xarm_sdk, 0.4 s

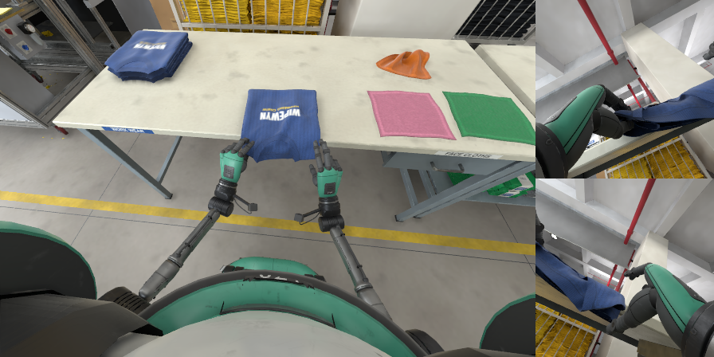R 498 -107 793, 97 25 -7, 7 1 100, 96, tips 16 -12 123, 24 104 125, 6 106 126, -10 40 66, -21 39 60. L 513 115 812, 96 -27 -12, -11 2 -99, 3, tips 16 -33 125, 26 -51 126, 7 -52 127, -10 -43 56, -22 -41 51. Base. Head 6 53. Camera 129 7 1271, 49 6 -87, 10 -100 -1
right.set_servo_cartesian([497.8, -106.6, 793.4, 93.9, -0.3, 104.4])
right.set_gripper_position(850)
right.move_thumb(15.6, -12.0, 122.8)
right.move_index(23.5, 103.8, 125.0)
right.move_middle(6.0, 106.0, 125.5)
right.move_ring(-10.0, 40.2, 66.0)
right.move_little(-21.5, 38.9, 59.8)
left.set_servo_cartesian([512.8, 114.5, 812.3, -96.7, -0.6, -105.6])
left.set_gripper_position(29)
left.move_thumb(15.7, -33.4, 125.1)
left.move_index(25.6, -51.3, 126.0)
left.move_middle(7.0, -52.2, 126.7)
left.move_ring(-9.8, -42.7, 55.8)
left.move_little(-21.7, -41.4, 50.9)
base.move(0.0, 0.0, 0.0)
head.move(5.7, 52.7)

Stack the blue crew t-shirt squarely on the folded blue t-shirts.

right.set_servo_cartesian([534.2, -98.8, 792.8, 92.7, -0.4, 104.4])
right.move_thumb(15.5, -11.8, 123.7)
right.move_index(23.6, 105.5, 124.2)
right.move_middle(6.1, 106.2, 125.5)
right.move_ring(-10.0, 40.4, 66.1)
right.move_little(-21.3, 38.8, 59.6)
left.set_servo_cartesian([512.5, 114.7, 812.6, -96.6, -0.5, -105.6])
left.set_gripper_position(0)
left.move_thumb(18.9, -69.5, 108.9)
left.move_index(18.9, -32.6, 117.4)
left.move_middle(4.2, -33.7, 115.7)
left.move_ring(-10.2, -42.4, 56.0)
left.move_little(-21.4, -41.4, 50.9)
base.move(0.1, 0.0, 0.0)
